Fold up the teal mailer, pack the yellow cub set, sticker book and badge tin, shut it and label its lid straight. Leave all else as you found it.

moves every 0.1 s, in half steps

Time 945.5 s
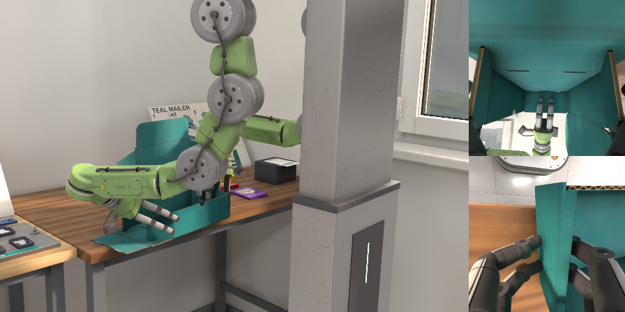C512 R482622654476595482440471426005t518488643i518510642m482510642r482489643e557556617 L444620609554556563424500565126t518594633i518406635m482414638r482584639e482568546

R504506501511502492500i500487494m500484493
R505506503511500492500
R505508503509500492500
R507510505507502493500i500487495
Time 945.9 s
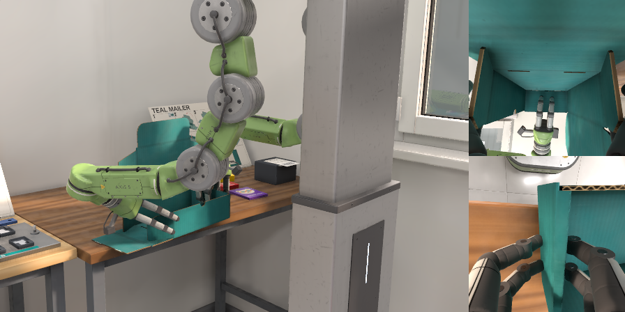C512 R482622654481598489438479424004t518489643i518510642m482510642r482490643e557555617 L445620609554556563424500565126t518594633i518406635m482415639r482584639e482567546

R509510505505502493500
R509510505503500495500
R509510505m500483492 Lt500497502i500503501m500506503r500494503
R506510501502500498500
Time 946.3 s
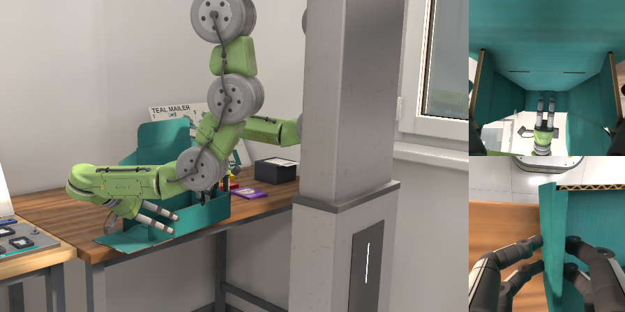C512 R483622655483598492437483424004t518490643i518510642m482511642r482491643e557555617 L445620609554556563424500565126t518593633i518407635m482415639r482584640e482567546

R504508499 Lt500497502i500504501m500507503r500493503
R504506499502500498500 Lt500498501i500503501m500509504r500491504
Lt500498501i500509505r500491504
R506504499 Lt500497501i500509505m500511505r500490505
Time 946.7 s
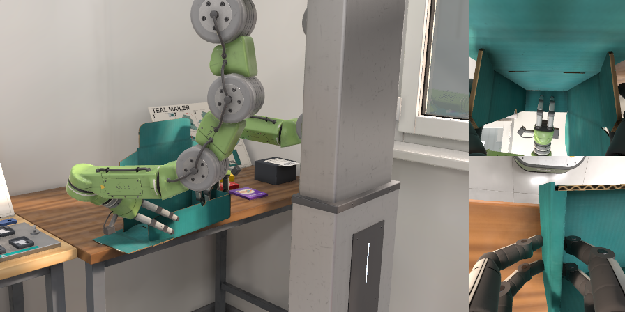C512 R483622655484598493437484424004t518490643i518510642m482511642r482491643e556555617 L445620609554556563424500565126t518590635i518412637m482416639r482582640e482568546

R506502499 Lt500498501i500509505m500513505r500488505
R504500499 Lt500493504i500508504m500511505r500489505
Lt500493504i500507503m500513505r500488505
R504498499 Li500507503m500515506r500486505
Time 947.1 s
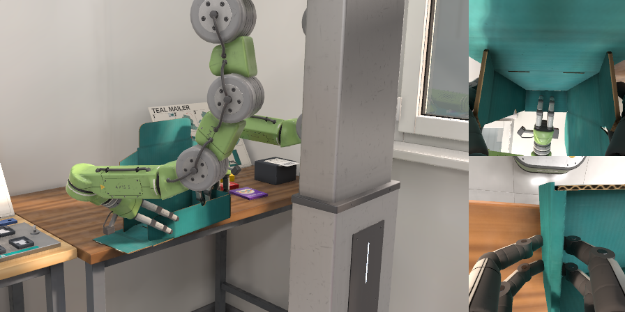C512 R483622655484599493437484424004t518490643i518510642m482510642r482490643e557555617 L444620609554556563424500565126t518586638i518421642m482416640r482582641e482568546

Li500507503m500518507r500483506
Lt500498501i500508503m500520507r500480506
R502498500 Lt500498501i500509503r500481506
Lt500499500i500507502m500517506r500483506
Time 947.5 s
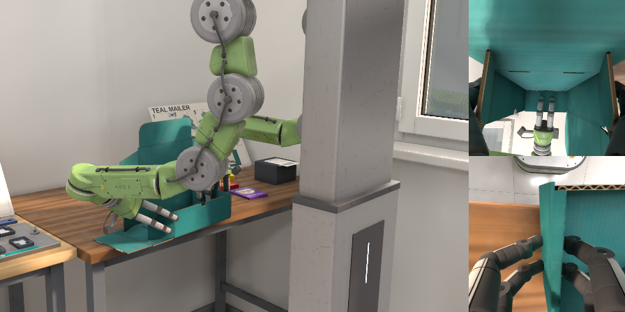C512 R483622655484599493437484424004t518490643i518510642m482510642r482490643e557555616 L445620609554556563424500565126t518581640i518423642m482417640r482581641e482567546

Lt500502499i500503502m500514506r500486506
Lt500506497i500499499m500510504r500490504
Rt500507496i500491496m500488495r500514493 Lt500507497i500497499m500509504r500491504
R502502500t500502499i500497499m500496499r500504498 Li500497499
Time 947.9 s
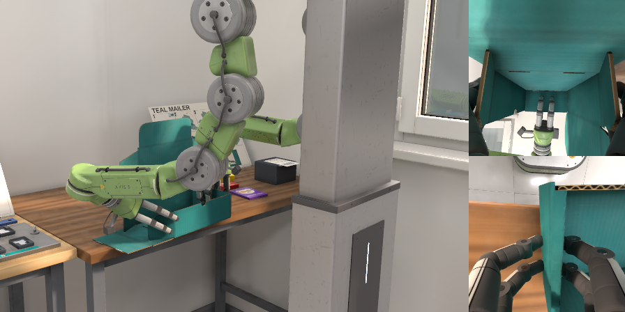C512 R483622655484599493437485424004t518490643i518510642m482510642r482490643e557555616 L445620609554556563424500565126t518585638i518421642m482417640r482582641e482567546

R502504500t500499500i500501500m500501500r500499500 Lt500499501m500507504r500493503
Rt500499500r500499500 Lt500495503i500504502m500512505r500489505
R502500500t500498500i500502500m500502500r500499500 Lt500487506i500518506m500525509r500476508
R502486500t500498500i500502500m500502500r500498500 Lt500485505i500525507m500532509r500468508
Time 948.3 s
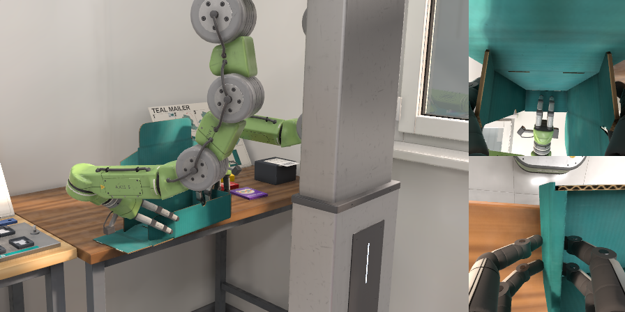C512 R483623655484599493437485424008t518488643i518512643m482512642r482488643e557555616 L445620609554556563424500565126t518584639i518421642m482416640r482582641e482567546

R502468500502500498500t500492501i500508501m500508501r500491501 Lt500489504m500534509r500467508
R500450498509500492500t500485503i500518503m500518503r500481502 Lt500502499i500508503m500520507r500479507
R500438498514500487500t500482503i500523503m500524503r500481502 Lt500509497i500493498m500513505r500488505
R500430500516500487500i500515502m500516503r500486502 Lt500512495i500484494m500508503r500492503
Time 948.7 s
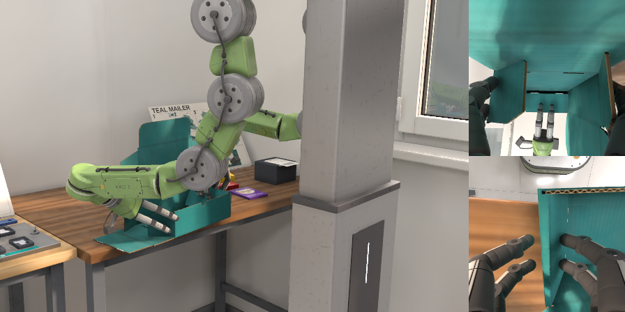C512 R483615655488599497437490423030t518477645i518524645m482523644r482477645e556552617 L444620609554556563424500565126t518577642i518432646m482418641r482581641e482567546

R505432505514502485500t500492501i500506501m500506501r500493501 Lt500511495i500482492m500504502r500496502
R523454524509502484500 Lt500508495i500489495m500502501r500498501
R535484538503500483500 Lt500503498i500492496m500499500r500501500
R526510530500500488500r500499500 Lt500499500i500499500m500503501r500497501
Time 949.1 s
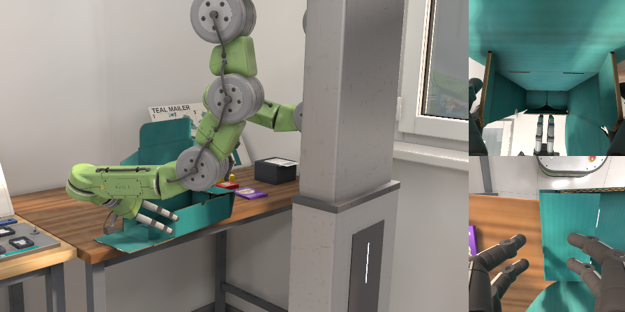C512 R487604660500600506436504424051t518467647i518534646m482534646r482467646e554549618 L445620609554556563424500565126t518590636i518414639m482416640r482582641e482568546

R510522512 Lt500492504i500510504m500513505r500488505
R502526500 Lt500485507i500523509m500527509r500474508
R502522498 Lt500483507i500528509m500532509r500469508
R502518500i500501501 L502500500t500482508i500530508m500540511r500461510
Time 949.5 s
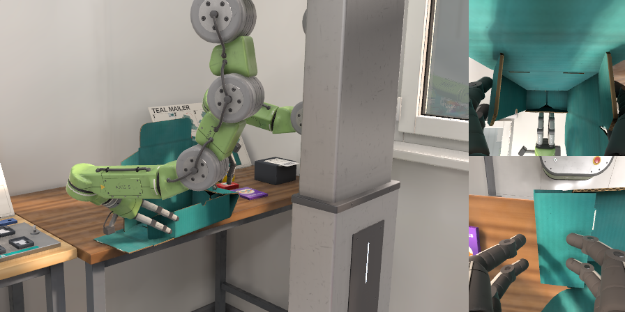C512 R488607661502600505436505424049t518466647i518532645m482533646r482467646e553550619 L445620609554556563424500565126t518577642i518429645m482418641r482580642e482567546

R504518499m500501501 Lt500493504i500515504m500531510r500469509
Ri500504502 Lt500501501i500499500m500523509r500478508
R506518501m500503501 Lt500507498i500483495m500518507r500486506
Ri500508503m500505502 Lt500507498i500485496m500509504r500496502
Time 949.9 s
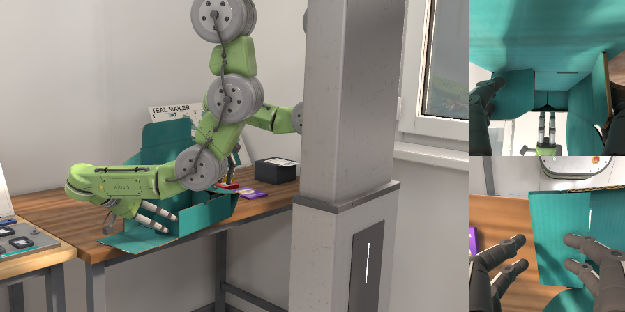C512 R488608661501600505436505423046t518466647i518528645m482531645r482467646e553550619 L444619609554556563425499566117t518573645i518439648m482422643r482573645e481567546

Ri500510503 Lt500506498i500487496m500504502r500500501
Ri500511503m500506502 Lt500505497i500490496m500501500r500502499
Ri500512503m500507502 Lt500497502i500500502m500514505r500490503
Ri500513503 Lt500491505i500506504m500513505r500490502
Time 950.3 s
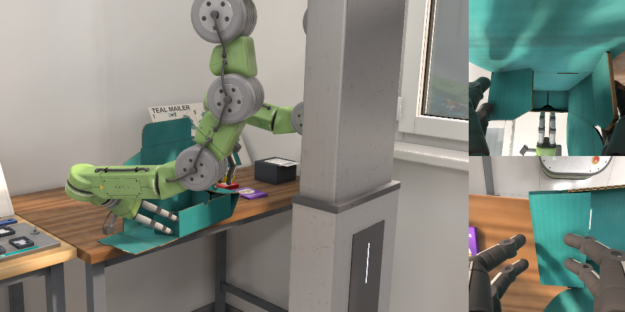C512 R488607662501600505436504423046t518466647i518529645m482531646r482467646e553550619 L444620609555556563425500566126t518581642i518422643m482421643r482574645e481567546

Ri500514503m500507502 Lm500512505r500492502
R504522497i500515503m500508502 Lt500496503i500505503
R504526497 Li500501501
R506528497i500517504m500509503 Li500499500r500495502
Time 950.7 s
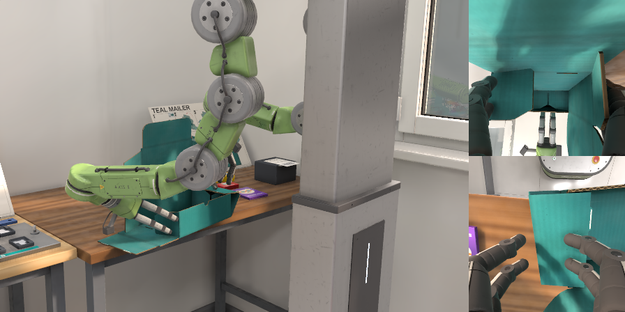C512 R488607662501600505436504423047t518466647i518529645m482532646r482467646e553550619 L444619609555556562425500566126t518573647i518429648m482421643r482572645e481567546

Ri500518504 Lm500511504
Ri500519504
Ri500519503m500510502
R503530495i500520503m500510502 Lm500510504
R503534495i500521503
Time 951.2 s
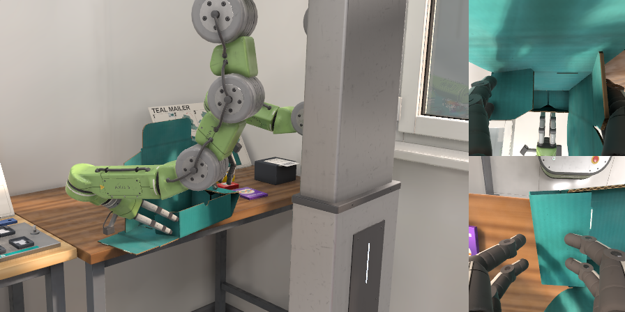C512 R488607662500600504436504423047t518466647i518530646m482532646r482467646e553550619 L445619609554556562425500566126t518573647i518428647m482421643r482573645e481567546

R503538495i500522503m500510502
Ri500523503m500511502
R505538495i500524503 Lr500495502
Ri500525503
Ri500525503m500512502
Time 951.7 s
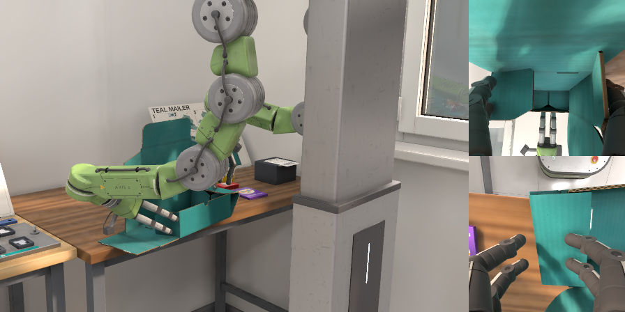C512 R488607662500600504436503423048t518466647i518530646m482533646r482467646e552550619 L445619608554556563425500566126t518573647i518428647m482421643r482573645e481567546

Ri500526503
R505542495i500527503
R505548493 Li500499500
Ri500527502
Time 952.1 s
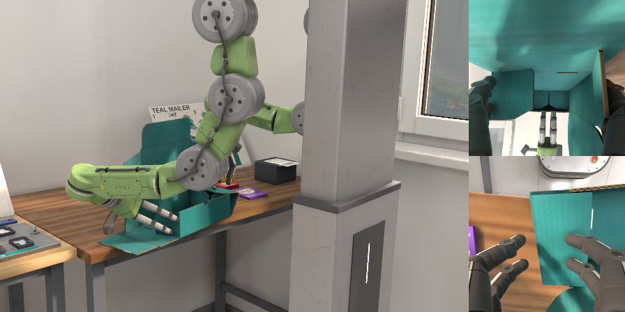C512 R488608662499600504436503423048t518466647i518531645m482534646r482467646e552550619 L445619608554556563425500566126t518573647i518428647m482421643r482573645e481567546

Rm500512502
Ri500528502
Rm500512503
R507548493
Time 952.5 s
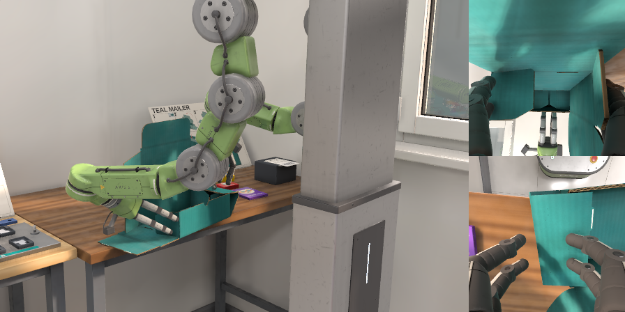C512 R488608662499600504436502423049t518466647i518531645m482534646r482467646e552550619 L445619608554556563425500566126t518573647i518427647m482421643r482573645e481567546

hold
Ri500528503
R507544493 Lt500505497i500494497m500504501r500501499
R507540493 Lt500517490i500482490m500489495r500516493
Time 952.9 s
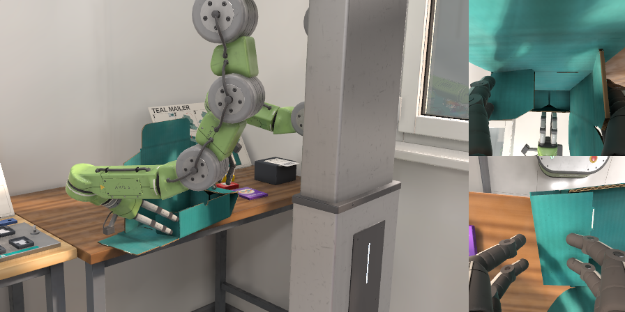C512 R488607662499600504436502423050t518466647i518532645m482535646r482467646e552550619 L445619608554556563425500566126t518575646i518425646m482420643r482574645e481567546

R507538493 Lt500526482i500473483m500479487r500527485
R506534491m500510503 Lt500523483i500476484m500478486r500526484
R506532491 L502500502500496500500m500483487
R505530491m500508502 L504498497500494500500m500493494r500507494
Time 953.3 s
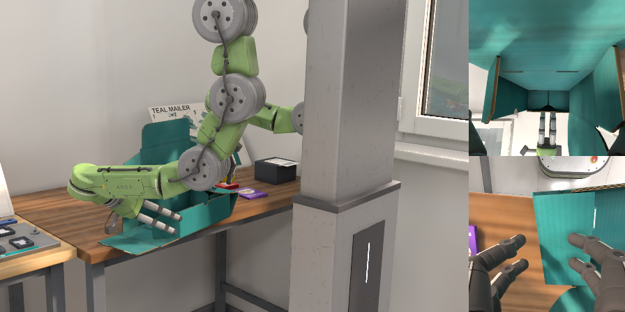C512 R488607663499600504436502423052t518466647i518535647m482537648r482467646e553550619 L445619609553556563424500565126t518601628i518399630m482398629r482600630e482568546

R504530489i500525501m500507501 L505496495500494500500m500498499
Rm500506501 L507496495500494500500i500499499
Rm500505501 L507496495500494500500
Rm500504501 L507498495500494498500
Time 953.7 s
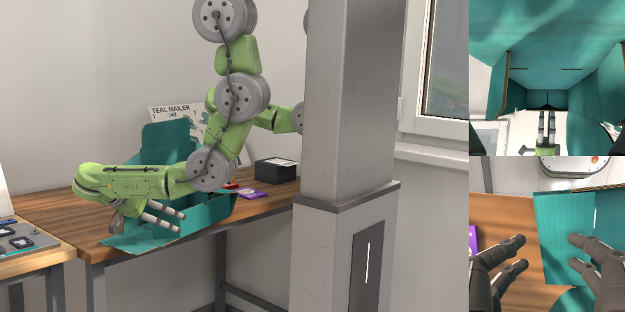C512 R488607663500600504436503423052t518466647i518535647m482537648r482467646e553550619 L447618608551556565421500561126t518602627i518398629m482397628r482601629e487568544

R504530489 L506498497500494498500
Rm500503501 L508498497500494500500t500499500
Ri500524501m500502501 L506502501
L507506505
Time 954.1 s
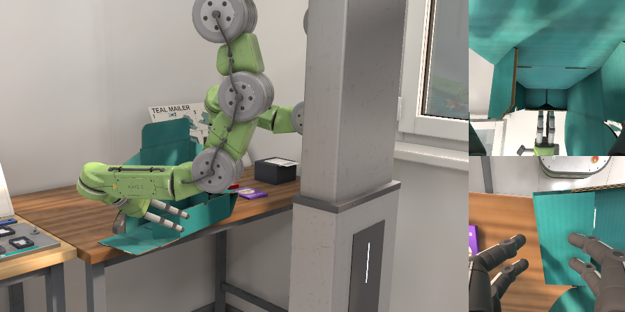C512 R488607663500600504436503423052t518466647i518534647m482537647r482467646e552550619 L448618608548556567419500558126t518601627i518398629m482397629r482601629e490568543

Rm500501500 L506510509
Rm500501500 L506510509
Rm500500501 L503508508
Rm500500501 Lt500501500
